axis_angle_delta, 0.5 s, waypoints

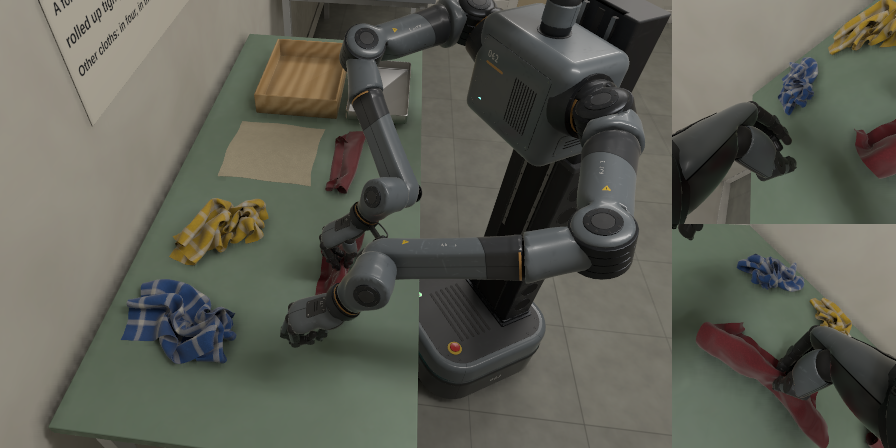R 556 75 66, -9 6 -99, 87 -47 -11, 0, tips 17 34 125, 24 52 125, 6 50 126, -13 48 121. L 699 248 118, 1 0 -100, -92 40 -1, 19, tips 16 -29 124, 25 -65 124, 6 -64 124, -13 -40 66. Base. Camera 857 720 963, -28 -62 -73, -92 40 1

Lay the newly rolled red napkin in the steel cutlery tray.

right position: -0.3 0.2 2.3; rotation: -0.54 -0.84 -0.01 5.2; thumb: 0.1 1.1 -0.3; index: 0.0 -0.5 -0.2; middle: 0.0 -0.4 -0.2; ring: 0.0 0.0 0.0
left position: 0.0 0.0 0.0; gripper: 1.8; thumb: 0.0 0.0 0.0; index: 0.0 0.0 0.0; middle: 0.0 0.0 0.0; ring: 0.0 0.0 0.0
base: 0.0 0.0 0.0
